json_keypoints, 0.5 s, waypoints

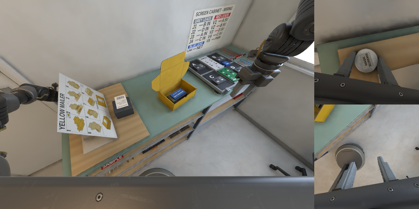R 440 -356 321, 0 0 -100, 12 -99 0, 50. L 653 647 29, 53 3 -85, 9 -100 2, 50. Base. Head 0 52. Camera 125 0 648, 62 0 -79, 0 -100 0
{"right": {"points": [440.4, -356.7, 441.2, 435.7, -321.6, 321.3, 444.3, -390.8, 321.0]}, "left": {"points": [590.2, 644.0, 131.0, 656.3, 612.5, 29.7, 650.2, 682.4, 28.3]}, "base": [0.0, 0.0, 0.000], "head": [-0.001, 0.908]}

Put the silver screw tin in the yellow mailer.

{"left": {"points": [530.1, 643.2, 297.8, 595.8, 616.7, 196.4, 590.6, 676.5, 195.2]}, "base": [-0.2, 0.0, 0.000]}
